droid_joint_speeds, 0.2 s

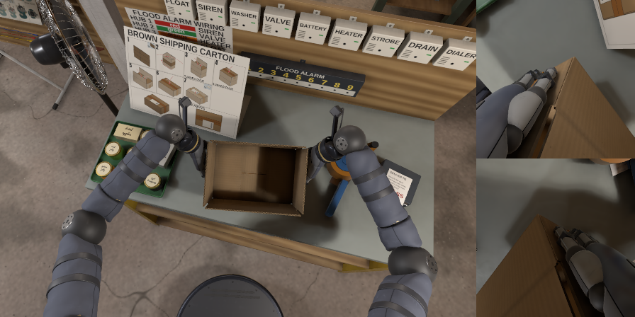R joints 51 37 -45 82 84 -89 124, 575 -144 164, 1 92 -39, -6 -39 -92, 32, tips 56 103 76, 27 144 96, 5 155 100, -17 146 96, -40 122 86. L joints 56 22 -51 78 78 -86 133, 580 13 162, -3 -92 -40, 5 -40 92, 31, tips 56 -103 75, 27 -144 96, 5 -155 100, -18 -146 96, -40 -123 86. Torso joints 798. Base. Camera 242 -37 992, 37 3 -93, 5 -100 -1

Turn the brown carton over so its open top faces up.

[0.34, -0.51, -0.18, -1.28, 0.23, -0.56, -0.23, 0.83, 0.005, 0.003, -0.006, 0.000, -0.005, 0.004, 0.000, -0.005, 0.002, 0.000, 0.000, 0.000, 0.000, 0.002, -0.005, 0.25, -0.47, -0.04, -1.31, 0.36, -0.45, -0.29, 0.84, 0.000, 0.000, 0.000, 0.000, 0.002, 0.007, 0.000, 0.000, 0.000, 0.000, 0.000, 0.000, -0.003, -0.005, -0.006, 0.000, 0.000, 0.000, 0.00]
